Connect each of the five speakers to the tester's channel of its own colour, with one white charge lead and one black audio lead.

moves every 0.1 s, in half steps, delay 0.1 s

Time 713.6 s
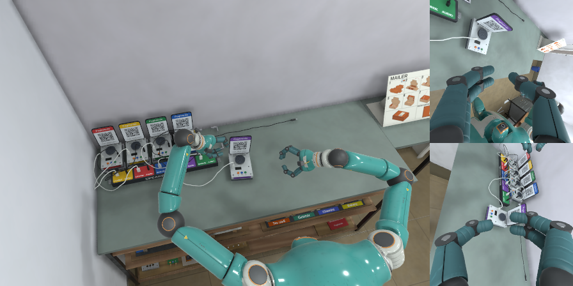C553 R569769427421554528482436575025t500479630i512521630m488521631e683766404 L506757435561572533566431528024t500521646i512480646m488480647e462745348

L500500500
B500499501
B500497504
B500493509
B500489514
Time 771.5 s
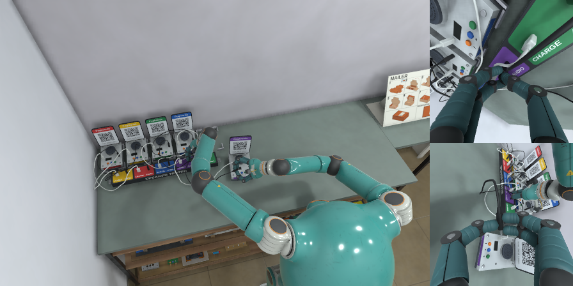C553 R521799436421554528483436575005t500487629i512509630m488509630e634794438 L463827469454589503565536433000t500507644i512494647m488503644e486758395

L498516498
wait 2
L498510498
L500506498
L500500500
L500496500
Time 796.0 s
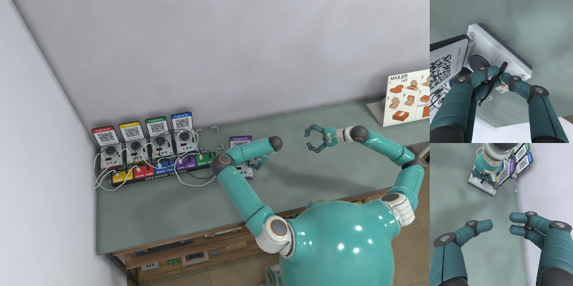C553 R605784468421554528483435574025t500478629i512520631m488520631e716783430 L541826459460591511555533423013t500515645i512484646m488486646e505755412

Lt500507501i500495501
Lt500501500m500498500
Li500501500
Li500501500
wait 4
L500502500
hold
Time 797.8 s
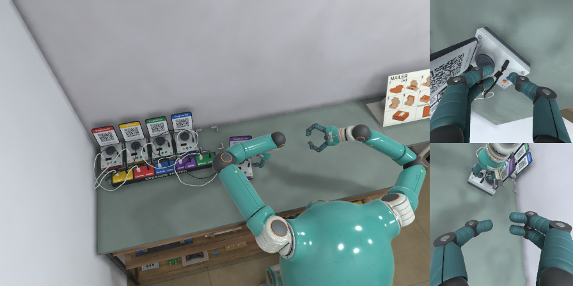C553 R607782469421554528483435574025t500478629i512520631m488520631e717782430 L544819461460591511555533423024t500521645i512480647m488480647e507752413

R508492502t500489500i500512500m500512500 L530440513502498498500t500513500i500487500m500487500
R508492502t500485506i500517508m500517508 L520428508504496494500t500517500i500482500m500483500
R508492502t500486508 L506434504508488486500t500514500
R508492502 L498448500512480478500
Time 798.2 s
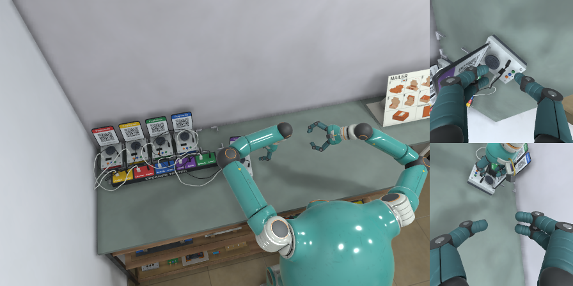C553 R609780469421554528483435574048t500467632i512532635m488532635e718781429 L550805463463592512558533425049t500534646i512468647m488468647e511746414

R508492502i500503502m500503502 L496454496514476474500m500496500
R508492502 L496454496514476474500i500499500e463478469
R508492502 L496454496513476472500
R510492500 L496454494513476472500
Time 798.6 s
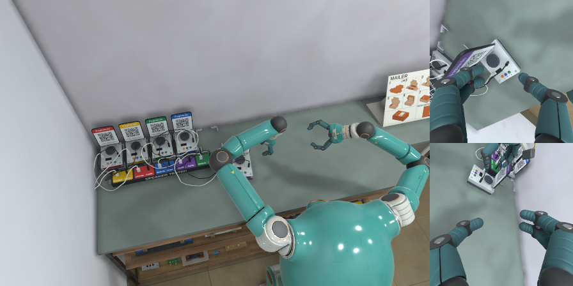C553 R611779470421554528483435574059t500461638i512538638m488538638e719780428 L549795463478596517576527441059t500539645i512462647m488462647e504741409

R508492500 L494454494511476472500
R508492502 L494454494509474472500
R508492502 L494456494507474472500
R508492502 L494456492507476470500
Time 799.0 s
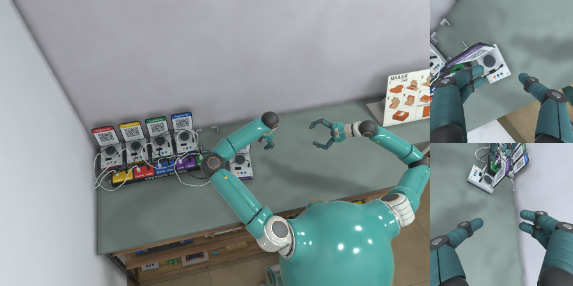C553 R612777470421554529483435574059t500461637i512538638m488538638e721778428 L549784461495598522590514459059t500539645i512462647m488462647e497739402

R508492502 L492456490505476470500
R508492502 L492456488503476470500
R508492502 L492456488503476470500
R508492502 L490456486501476470500
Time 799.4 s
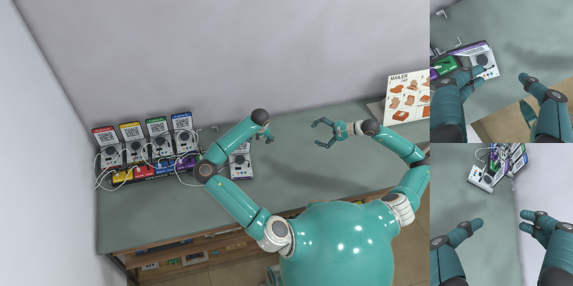C553 R614775470421554528483435574059t500461637i512538638m488538638e721777427 L548774459513596526597493476059t500539645i512462647m488462647e490738394

R508492502 L490458484499476470500
R508492502 L488460482499476470500
R508492502 L486462480497478470500
R510492502 L486464476495478468500e475494454
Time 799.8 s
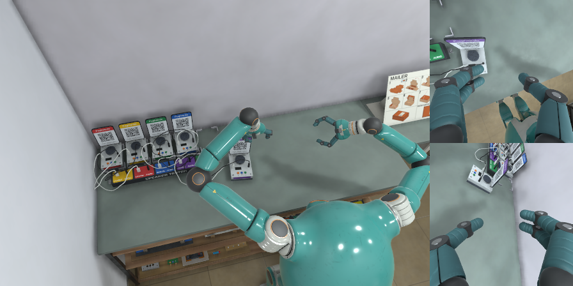C553 R616773471421554528483435574059t500461637i512538638m488538638e722776426 L546765456529591529596471494059t500539645i512462647m488462647e484737386

R510492502498502500500 L485466472495478468500
R508490502 L483470470495480470500
R506492502 L481476466493480468500
R508492502 L481482464491480468500
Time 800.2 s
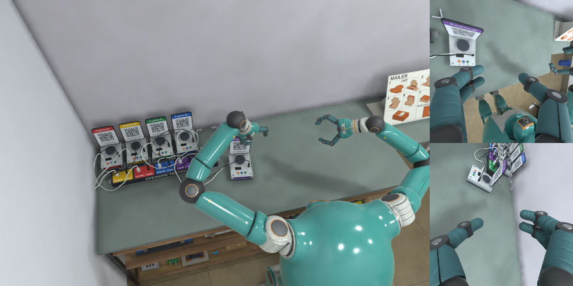C553 R618771471421554529483436575059t500461637i512538638m488538638e723775426 L543758449545583531585449511059t500539645i512462647m488462647e479737375

R508492502 L479490460489482468500
R508492502 L479496458489484470500
R506494500 L481502460492488480500
R506496500 L483506464496494490500
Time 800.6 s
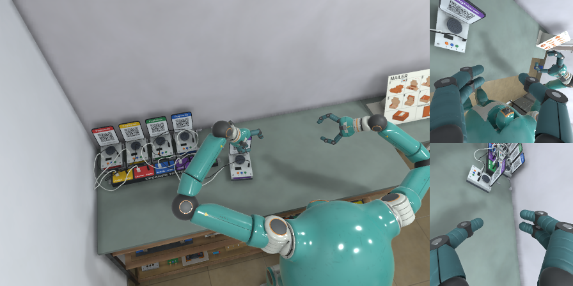C553 R620769472421554529483436575059t500461637i512538638m488538638e724774425 L538756439560573533568432527059t500539645i512462647m488462647e473738357

L490506480
R500498502
L500502500
hold
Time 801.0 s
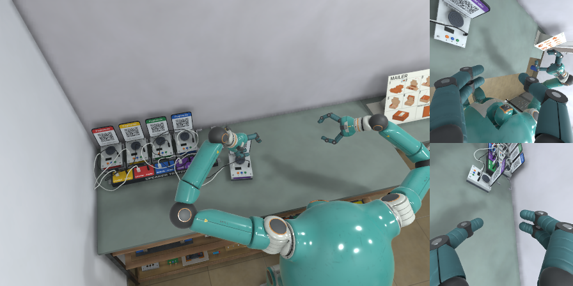C553 R620769472421554529483436575059t500461637i512538638m488538638e724774425 L537756437561572533567431528059t500539645i512462647m488462647e473738353

hold
hold
R500500498
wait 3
E507501
E529505
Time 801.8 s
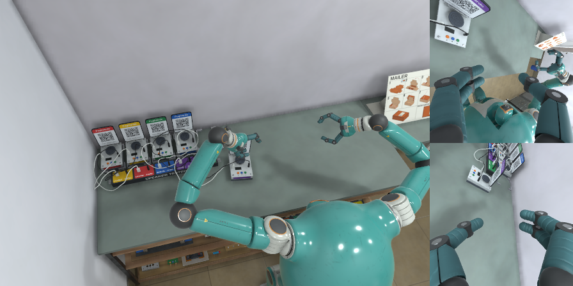C553 R620769472421554529483436575059t500461637i512538638m488538638e724774425 L537756436561572533567431528059t500539645i512462647m488462647e473738353

E561512
E595518
E621523
E636526
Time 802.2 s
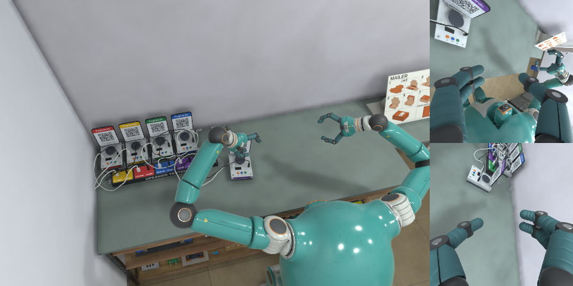C553 R620769472421554529483436575059t500461637i512538638m488538638e724774425 L537756437561572533567431528059t500539645i512462647m488462647e473738353

E636526
E623523
E597518
E561512
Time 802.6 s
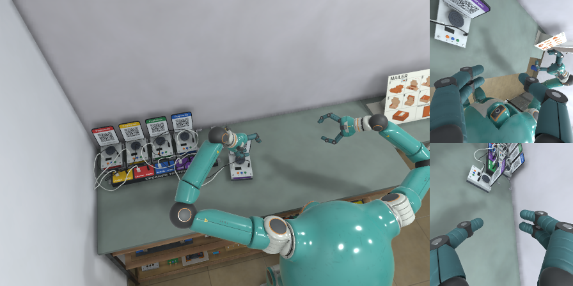C553 R620769472421554529483436575059t500461637i512538638m488538638e724774425 L537756437561572533567431528059t500539645i512462647m488462647e473738353

hold
hold
hold
hold
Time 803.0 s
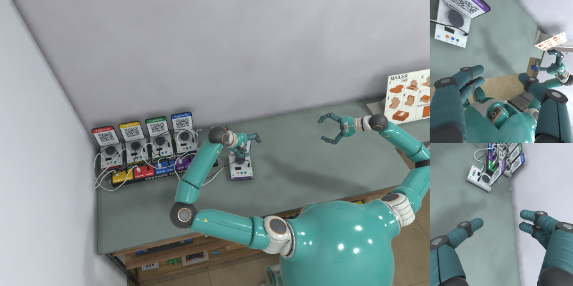C553 R620769472421554529483436575059t500461637i512538638m488538638e724774425 L537756437561572533567431528059t500539645i512462647m488462647e473738353

hold
hold
hold
hold
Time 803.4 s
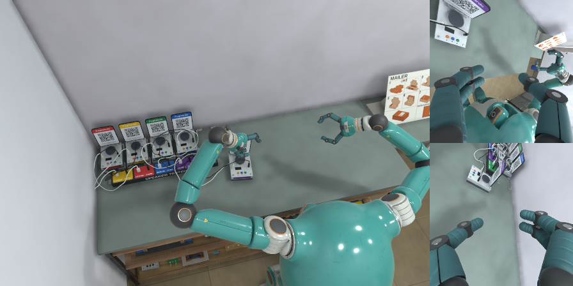C553 R620769472421554529483436575059t500461637i512538638m488538638e724774425 L537756437561572533567431528059t500539645i512462647m488462647e473738353

hold
hold
hold
hold
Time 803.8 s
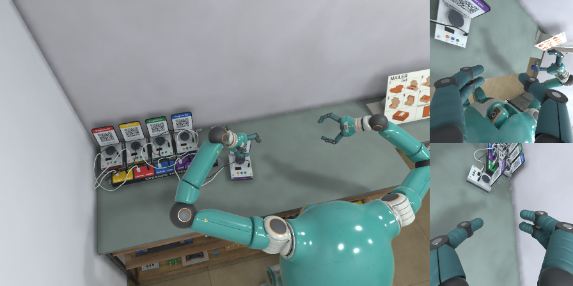C553 R620769472421554529483436575059t500461637i512538638m488538638e724774425 L537756437561572533567431528059t500539645i512462647m488462647e473738353

done
